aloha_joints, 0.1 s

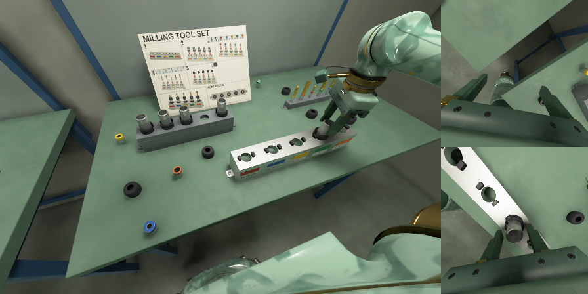R joints 139 89 -115 118 138 -123 8, 400 -439 119, 0 0 -100, 90 -44 0, 49. L joints 144 77 -113 114 -120 126 -146, 430 391 180, 0 0 -100, 66 -75 0, 110. Torso joints 216. Base. Camera 193 -25 423, 59 -20 -78, -32 -95 0
[2.508, 1.337, -1.976, 1.992, -2.087, 2.192, -2.549, 1.00, 2.424, 1.552, -2.004, 2.064, 2.406, -2.142, 0.142, 0.45, 0.216, 0.000, 0.000, 0.000]

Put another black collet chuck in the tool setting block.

[2.507, 1.337, -1.977, 1.990, -2.087, 2.191, -2.549, 1.00, 2.465, 1.494, -1.944, 2.028, 2.558, -2.267, 0.259, 0.45, 0.216, 0.000, 0.000, 0.000]
